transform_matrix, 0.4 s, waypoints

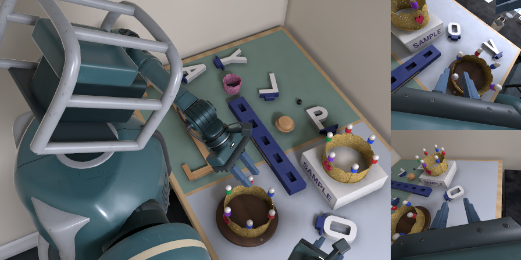R 438 -219 143, 71 38 -59, 46 -89 0, 36. L 385 35 104, 38 -57 -73, -84 -55 0, 30. Base. Camera -2 -488 1145, 25 55 -80, 90 -43 -1
right matrix: 0.529 0.463 0.711 0.438 0.272 -0.886 0.375 -0.219 0.804 -0.005 -0.595 0.143; gripper: 0.036
left matrix: 0.400 -0.835 0.378 0.385 -0.607 -0.550 -0.573 0.035 0.686 0.000 -0.727 0.104; gripper: 0.030
base: 0.000 0.000 0.000

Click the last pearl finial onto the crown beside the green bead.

right matrix: 0.529 0.463 0.711 0.438 0.272 -0.886 0.375 -0.219 0.804 -0.005 -0.595 0.142
left matrix: 0.403 -0.835 0.375 0.387 -0.615 -0.550 -0.565 0.044 0.678 -0.003 -0.735 0.139
